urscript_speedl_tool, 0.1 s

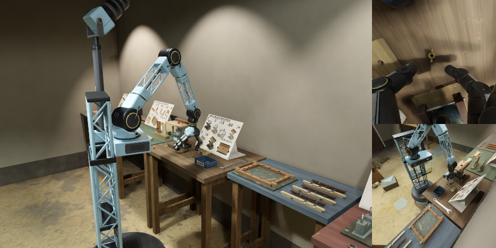R 33 661 1956, -7 100 -2, -98 -7 -21, 53, tips 0 -44 176, 30 124 157, 0 32 178, -30 124 157. Base. Camera 1564, 0 23 97, 100 1 0

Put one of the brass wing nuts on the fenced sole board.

speedl(in_tool([0.000, 0.001, 0.013, 0.00, 0.00, 0.00]), a=5)
rq_move(192)
set_thumb([0.000, 0.035, 0.000])
set_index([0.000, 0.000, 0.000])
set_middle([0.000, 0.000, 0.000])
set_ring([0.000, 0.000, 0.000])
set_base([0.000, 0.000, 0.00])
